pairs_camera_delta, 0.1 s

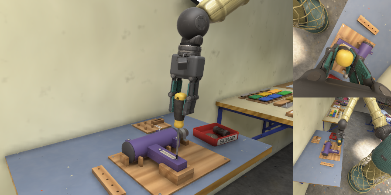R 103 26 652, -10 98 19, -78 -19 59, 31. Base. Camera 411, 1 -97 -25

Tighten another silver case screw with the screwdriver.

position x=+3 y=+5 z=-3 rotation rx=-1.0 ry=+22.2 rz=+6.7 grip=-9
